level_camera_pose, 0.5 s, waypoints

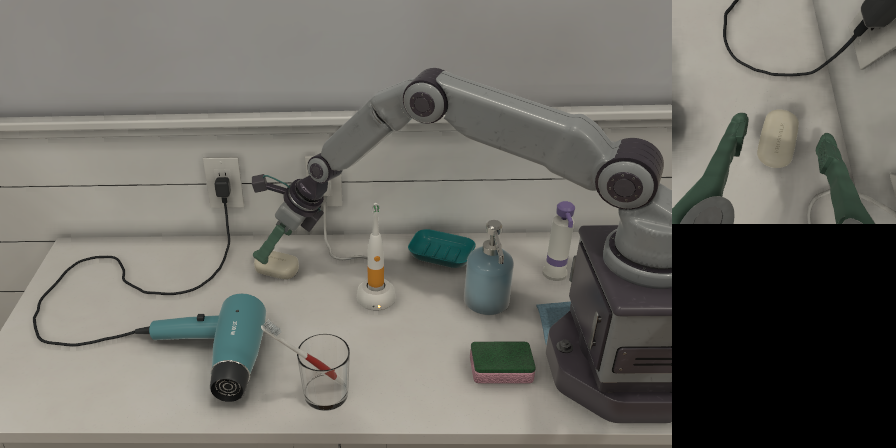R -146 788 1113, -49 85 21, 40 0 92, 84. Camera 859, -2 56 83, 100 4 0
R463697528451585521540500592084

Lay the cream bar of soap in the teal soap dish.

R463709528452585522540500591078
